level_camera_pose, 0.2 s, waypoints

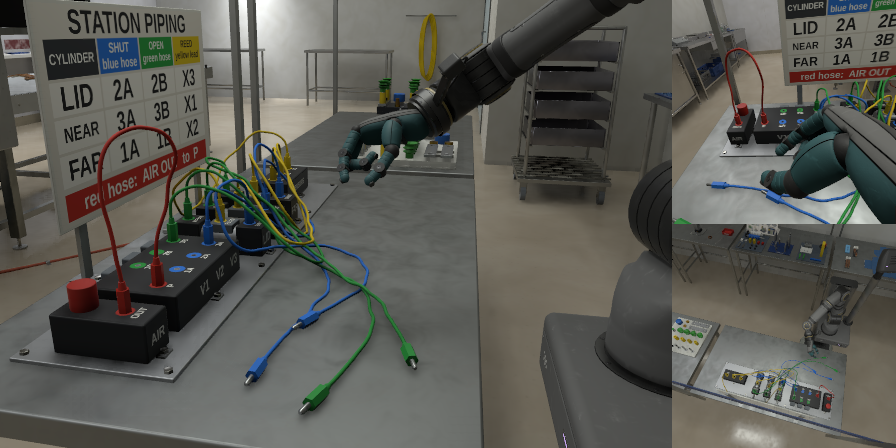R 28 171 706, -36 66 -66, -87 2 49, 11, tips 13 22 104, 13 56 105, 6 36 62. Base. Camera 357, 0 31 95, 100 0 0
R507543426464566434413502549011t500500500i500500500m500500500 B500500500

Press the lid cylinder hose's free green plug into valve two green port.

R511542424462558428413505549011
